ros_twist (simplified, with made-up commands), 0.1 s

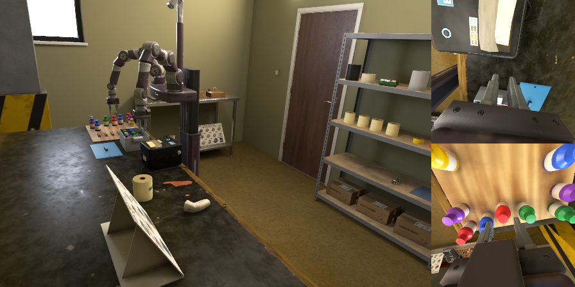R 377 -401 1008, 0 -1 -100, 100 -1 0, 46. L 358 395 1082, 0 0 -100, 100 -1 0, 22. Base. Camera 833 2115 1622, -48 -81 -33, -87 49 5

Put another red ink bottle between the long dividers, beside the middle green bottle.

right_twist: {linear: {x: 0.000, y: 0.017, z: -0.108}, angular: {x: 0.04, y: 0.00, z: 0.04}}
right_gripper: {position: 0.042}
left_twist: {linear: {x: 0.000, y: 0.000, z: 0.000}, angular: {x: 0.00, y: 0.00, z: 0.00}}
left_gripper: {position: 0.022}
cmd_vel: {linear: {x: 0.000, y: 0.000}, angular: {z: 0.00}}
